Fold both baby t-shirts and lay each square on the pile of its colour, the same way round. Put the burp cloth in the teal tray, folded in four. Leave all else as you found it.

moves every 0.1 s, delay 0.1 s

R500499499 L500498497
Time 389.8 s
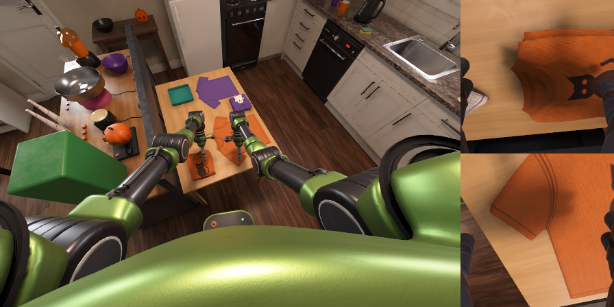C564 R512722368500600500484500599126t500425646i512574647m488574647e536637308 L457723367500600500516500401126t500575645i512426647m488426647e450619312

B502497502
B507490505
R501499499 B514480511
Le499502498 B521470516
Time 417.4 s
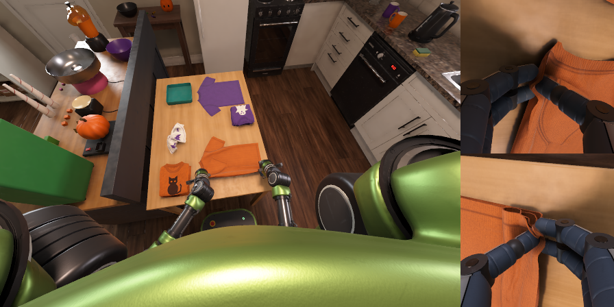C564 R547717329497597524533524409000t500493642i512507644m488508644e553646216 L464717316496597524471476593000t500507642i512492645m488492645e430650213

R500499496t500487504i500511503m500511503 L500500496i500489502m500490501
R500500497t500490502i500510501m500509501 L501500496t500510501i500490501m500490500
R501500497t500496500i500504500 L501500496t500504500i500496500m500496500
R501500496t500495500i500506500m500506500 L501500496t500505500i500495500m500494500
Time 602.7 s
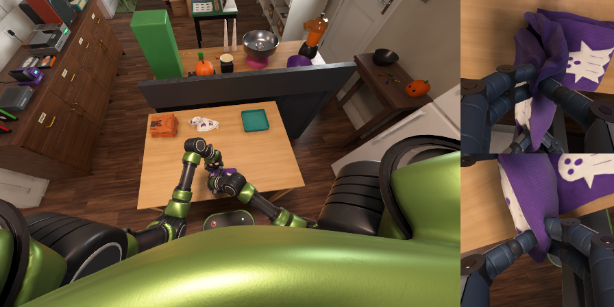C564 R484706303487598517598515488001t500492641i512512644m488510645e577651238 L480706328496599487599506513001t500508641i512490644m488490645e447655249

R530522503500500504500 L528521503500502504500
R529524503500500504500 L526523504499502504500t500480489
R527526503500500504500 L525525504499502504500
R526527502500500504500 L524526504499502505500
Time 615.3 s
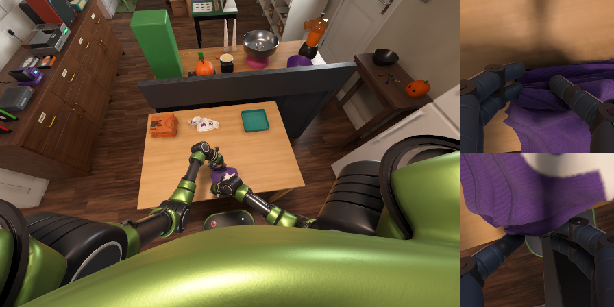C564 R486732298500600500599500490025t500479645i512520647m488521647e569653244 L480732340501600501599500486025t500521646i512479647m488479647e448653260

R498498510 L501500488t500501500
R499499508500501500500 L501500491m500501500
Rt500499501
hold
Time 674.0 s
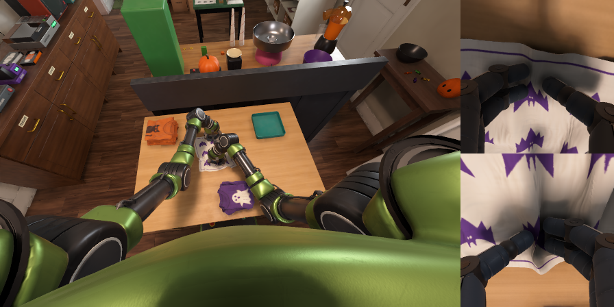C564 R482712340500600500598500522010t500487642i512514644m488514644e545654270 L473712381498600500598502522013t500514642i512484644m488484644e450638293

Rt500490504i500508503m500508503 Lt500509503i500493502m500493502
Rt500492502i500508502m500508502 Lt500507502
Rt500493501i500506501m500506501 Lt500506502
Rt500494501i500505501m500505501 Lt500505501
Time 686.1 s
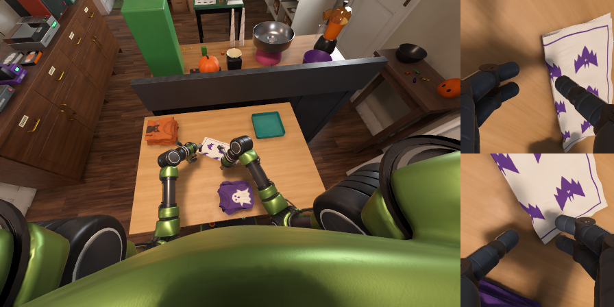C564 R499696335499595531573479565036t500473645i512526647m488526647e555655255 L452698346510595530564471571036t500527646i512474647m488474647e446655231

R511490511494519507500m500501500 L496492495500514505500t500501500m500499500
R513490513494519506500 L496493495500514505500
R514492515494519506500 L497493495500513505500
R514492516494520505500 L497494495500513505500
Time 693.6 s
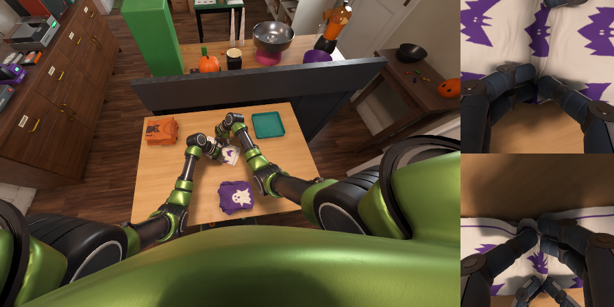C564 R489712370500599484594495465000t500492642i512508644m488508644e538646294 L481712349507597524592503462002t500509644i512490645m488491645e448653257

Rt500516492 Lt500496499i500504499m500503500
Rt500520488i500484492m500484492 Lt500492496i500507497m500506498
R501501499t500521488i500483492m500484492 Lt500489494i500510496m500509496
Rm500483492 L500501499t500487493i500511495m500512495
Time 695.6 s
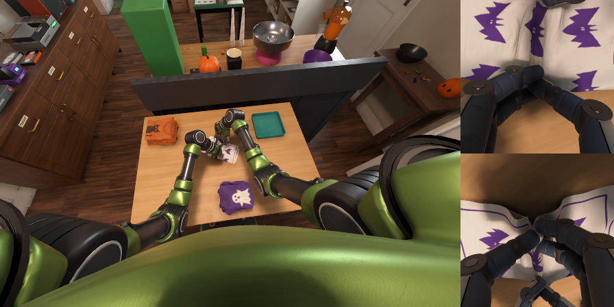C564 R489703370500599484594495465000t500494642i512507644m488506644e539646293 L481703349507597524592503462000t500500640i512497644m488497644e448653257

R500469501500498500500 L502469500500498500500t500496499
R500469503501497500500i500495498 L503469501501496500500
R500469504501496500500t500507497i500494498m500495498 L503469501501495500500t500494497i500506497m500507497
R500469504501494500500 L504470502501494500500t500493497
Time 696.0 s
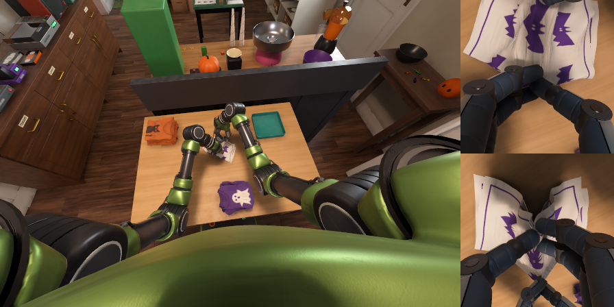C564 R489693371500599485594495467000t500494642i512507644m488506645e538646294 L481693349506597524593503464000t500501641i512497644m488497644e448653258

R500470505501492500500 L505470503501493500500t500491495i500509496m500510496
R500471508502490500500 L508471505502490500500t500488493i500511494m500512494
R500473510502487500500 L511473508502487500500t500486492i500513494m500514493
R501475512502485500500 L514475511502484500500t500484490i500515492m500516491
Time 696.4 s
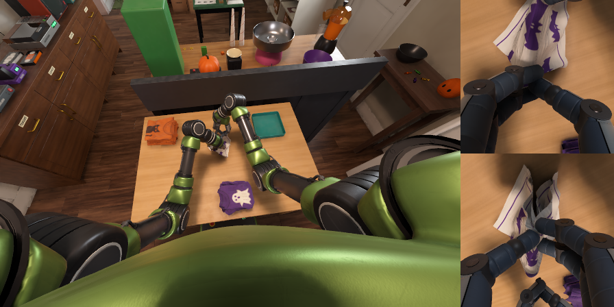C564 R489683373501599487597496477000t500494642i512507645m488506645e537644297 L483683351503596526596504474000t500500641i512498644m488497645e449653259

R501477513502482500500 L516478513502482500500t500482488i500517491m500517490
R501480515502481499500 L518480513502482499500t500484490i500515492m500516491
R501483514502482499500 L517483513502483499500t500490494i500510495m500510495
R500489509501488499500 L511489508502488499500t500496498i500505498m500505498
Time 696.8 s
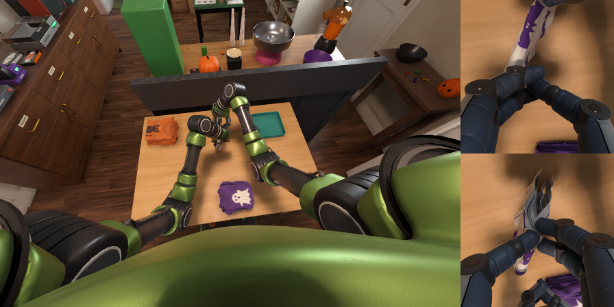C564 R489675379505599490600495500000t500494642i512507645m488506645e534638306 L489675356497596528600504497000t500499640i512499644m488498644e452652263

Lt500502501i500499500m500501500
Lt500507503i500495502m500496502
R500499498 L500499499m500496501
R500499499
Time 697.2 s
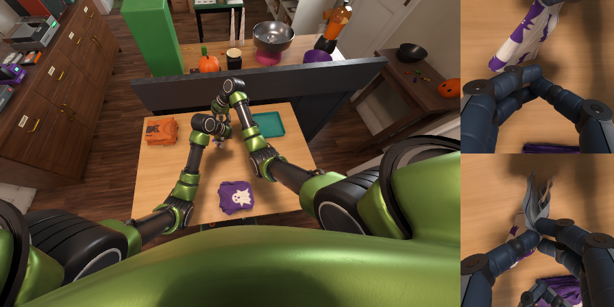C564 R489674380506599491600495506000t500494642i512507645m488506645e534637308 L491674357496596529600503503000t500503642i512495645m488495646e452652263

hold
Lt500498499i500502499m500502499
Lt500487493i500511495m500512495
Lt500477486i500519490m500519490
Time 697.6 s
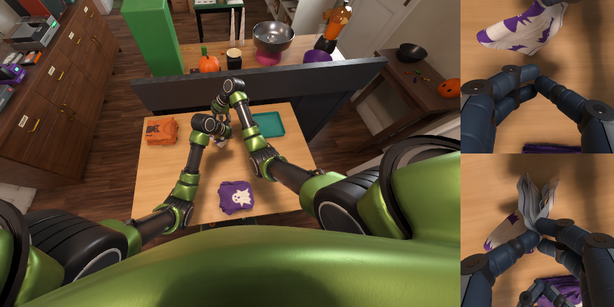C564 R489674380506599491600495505000t500494642i512507645m488506645e534637308 L491674357496596529600503503000t500505643i512494646m488494646e452652263

Lm500518490
Lt500487493i500511494m500511494
Lt500496497i500505497m500505497
Lt500501501i500501500m500501500
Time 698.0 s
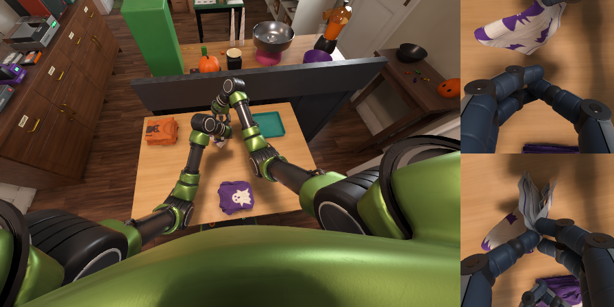C564 R489674380506599491600495505000t500494642i512507645m488506645e534637308 L491674357496596529600503503000t500500640i512497644m488498644e452652263

Lt500507503i500496502m500496502
Lt500507503i500496502m500496502
hold
hold
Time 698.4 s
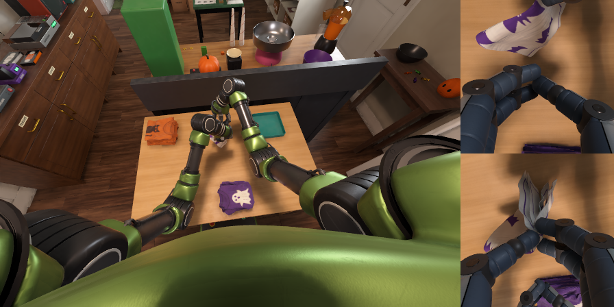C564 R489674380506599491600495505000t500494642i512507645m488506645e534637308 L491674357496596529600503503000t500506643i512494646m488494646e452652263

Lt500492496i500506497m500506497
Lt500481489i500515492m500515492
Lt500476484i500520488m500520488
Lt500484490i500514492m500514492
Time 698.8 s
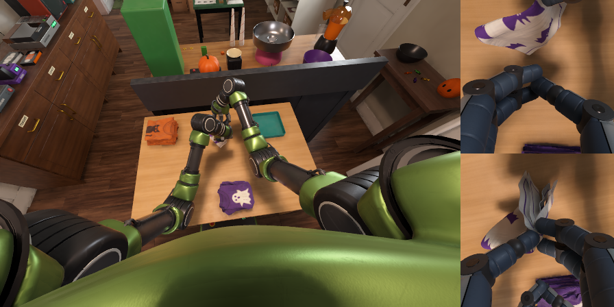C564 R489674380506599491600495505000t500494642i512507645m488506645e534637308 L491674357496596529600503503000t500499639i512498644m488498644e452652263

Lt500493496i500508496m500508496
Lt500499500i500502499m500502499
Lt500505503i500497502m500497502
Lt500508504i500495503m500495503
Li500496502m500496502
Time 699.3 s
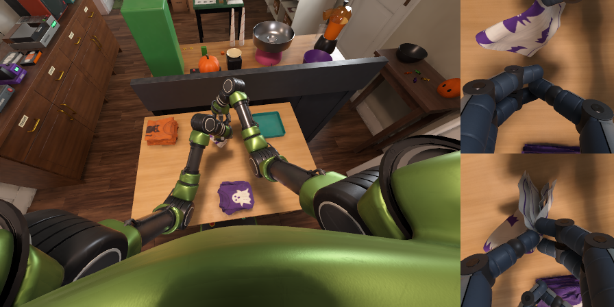C564 R489674380506599491600495505000t500494642i512507645m488506645e534637308 L491674357496596529600503503000t500501641i512496645m488496645e452652263

hold
Lt500499500i500502499m500502499
Lt500486493i500511494m500511494
Lt500476485i500519489m500519489
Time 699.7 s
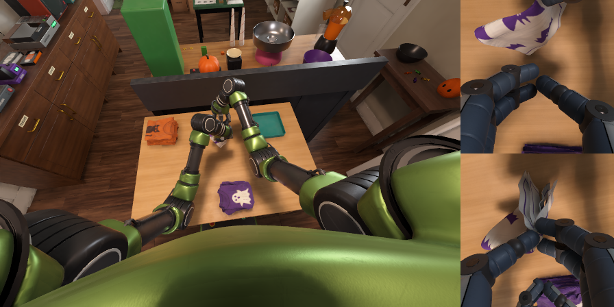C564 R489674380506599491600495505000t500494642i512507645m488506645e534637308 L491674357496596529600503503000t500507643i512493646m488493646e452652263

Lt500478485i500519489m500519489
L495499498501503498500t500486490i500513493m500513493
L489500498502506496500t500501500i500500499m500500499
L480500499505511493500t500519505i500485503m500485503
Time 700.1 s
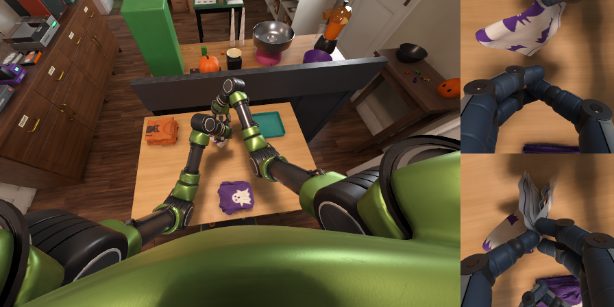C564 R489674380506599491600495505000t500494642i512507645m488506645e534637308 L490673357497595530600503502000t500499639i512499643m488499643e452652263

L474501500507515491500t500515506i500488504m500488504
L471502501508518490500t500522505i500482504m500482504
L472502502509518490500t500509502i500492502m500492502
L476502503510519491500t500512500i500488500m500488500
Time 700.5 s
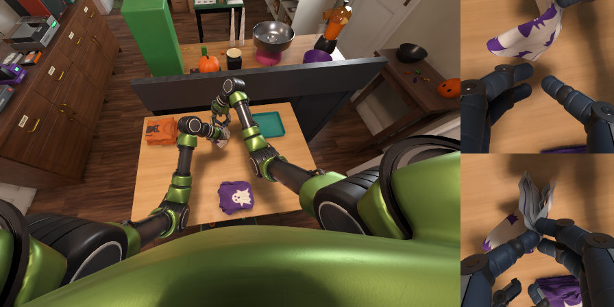C564 R489674380506599491600495505000t500494642i512507645m488506645e534637308 L483674358511593536599493486012t500515644i512486647m488486647e448653260

L480503505510519492500t500503500i500497499m500497499
L483503507511519493500t500509500i500490499m500490499
L486505509512518494500t500503501i500496500m500496500
L487507510512518494500t500508500i500491500m500491500
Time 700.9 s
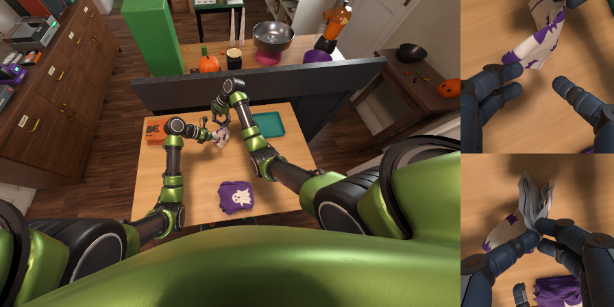C564 R489674380506599491600495505000t500494642i512507645m488506645e534637308 L475675360532585543590486460034t500527645i512475647m488475647e444653260

L489509511513518495500t500503500i500497500m500497500
L491510512513517496500t500505500i500495500m500495500
L493511512513516497500i500498500
L495510511511513498500i500497500m500497500
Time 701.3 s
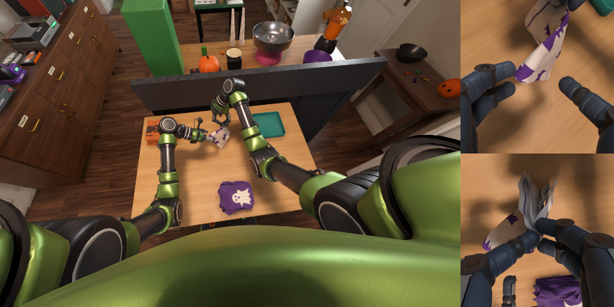C564 R489674380506599491600495505000t500494642i512507645m488506645e534637308 L471678364546575547579489440045t500532645i512469647m488469647e442652264

L497507509509510499500
L499505505505506500500t500501500
hold
L500500499501501500500
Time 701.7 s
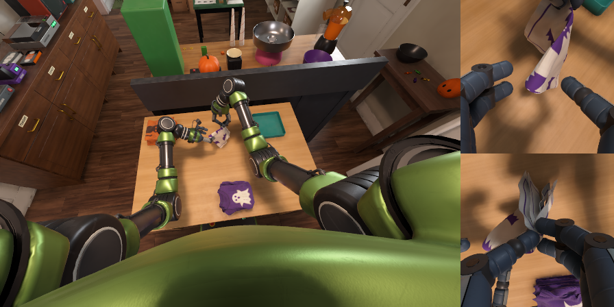C564 R489674380506599491600495505000t500494642i512507645m488506645e534637308 L470681367553570548572494430048t500533645i512467647m488467647e441651267

L500499499
hold
hold
L503501499
L507503498
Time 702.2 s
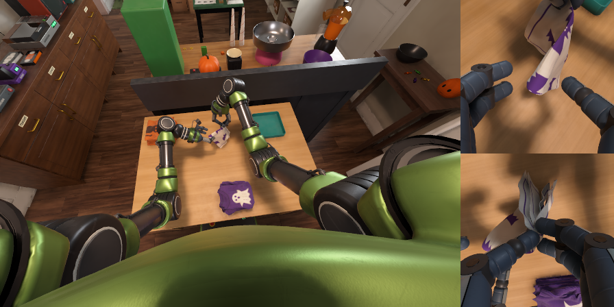C564 R489674380506599491600495505000t500494642i512507645m488506645e534637308 L470681367553570548571495430049t500534645i512467647m488467647e441651268

L511506498501499500500
L514509499
L514510501
L513511504
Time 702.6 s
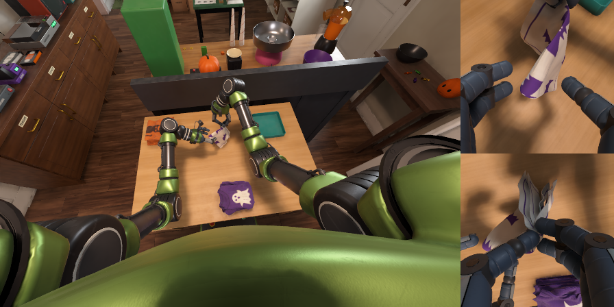C564 R489674380506599491600495505000t500494642i512507645m488506645e534637308 L474683367553569549571495430049t500534645i512467647m488467647e442651266

L509509505
L507507505
L503504503
hold
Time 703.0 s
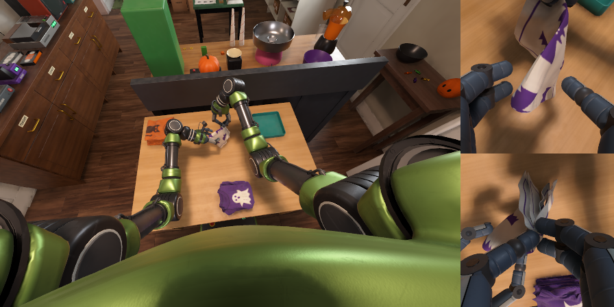C564 R489674380506599491600495505000t500494642i512507645m488506645e534637308 L477687369553569549571495430049t500534645i512467647m488467647e443650268

hold
Lt500498500i500502500m500502500
Lt500497499i500503499m500503499
Lt500499500i500502500m500502500
Lt500497500i500503500m500503500
Lt500500501i500501500m500501500
L501499499t500497500i500502500m500503500
